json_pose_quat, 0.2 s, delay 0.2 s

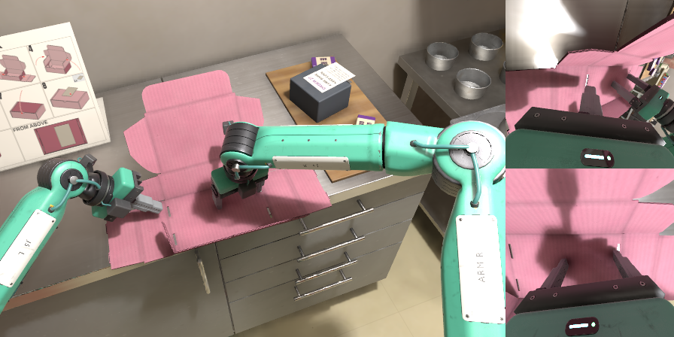R 667 -110 17, 22 3 -97, 14 -99 0, 88. L 683 72 40, -1 -66 -75, -2 -75 66, 0. Base. Camera 105 15 786, 62 -18 -76, -32 -94 -4
{"right": {"position": [0.667, -0.110, 0.017], "rotation": [0.008, -0.991, -0.071, -0.113], "gripper": 0.088}, "left": {"position": [0.683, 0.072, 0.040], "rotation": [0.351, 0.936, -0.010, -0.004], "gripper": 0.000}, "base": [0.000, 0.000, 0.000]}

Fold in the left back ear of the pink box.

{"right": {"position": [0.665, -0.110, 0.002], "rotation": [0.004, -0.991, -0.076, -0.107], "gripper": 0.089}, "left": {"position": [0.745, 0.136, 0.029], "rotation": [0.283, 0.959, -0.010, -0.005]}, "base": [0.000, 0.000, -0.001]}
